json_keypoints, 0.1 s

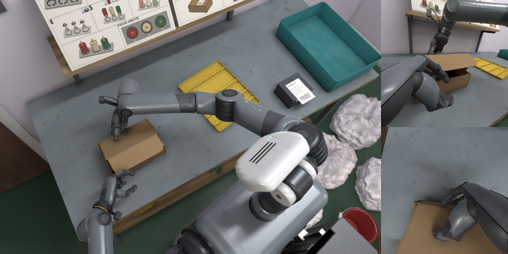R 616 105 96, -46 61 -64, 67 -24 -71, 35, tips 18 12 124, 27 83 125, 6 44 75, -13 40 67. L 416 168 113, -9 -75 -66, -93 30 -22, 16, tips 17 -24 123, 25 -69 125, 6 -43 73, -13 -40 67. Base. Camera 59 226 1189, 32 -30 -90, -64 -76 3
{"right": {"points": [671.2, 32.5, 173.5, 597.2, 112.0, 115.5, 633.9, 98.8, 76.7], "thumb": [17.7, 11.8, 123.6], "index": [26.9, 83.0, 124.7], "middle": [5.6, 43.6, 75.2], "ring": [-13.1, 39.9, 66.8]}, "left": {"points": [426.4, 258.0, 191.8, 399.2, 173.7, 108.9, 432.2, 162.9, 116.7], "thumb": [16.6, -23.5, 123.4], "index": [25.5, -68.6, 124.9], "middle": [5.6, -42.6, 73.5], "ring": [-13.1, -40.4, 66.7]}, "base": [0.0, 0.0, 0.000]}

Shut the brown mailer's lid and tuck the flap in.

{"right": {"points": [668.5, 35.2, 169.9, 595.3, 114.0, 110.6, 630.6, 101.3, 73.5], "thumb": [15.7, 14.2, 123.6], "index": [27.0, 82.6, 124.4], "middle": [5.6, 43.7, 75.3], "ring": [-13.2, 39.8, 66.9]}, "left": {"points": [430.4, 256.4, 180.3, 408.3, 173.2, 94.8, 441.9, 163.0, 103.7], "thumb": [16.5, -23.2, 123.5], "index": [25.3, -68.8, 124.9], "middle": [5.6, -43.6, 74.7], "ring": [-13.2, -40.5, 67.1]}}
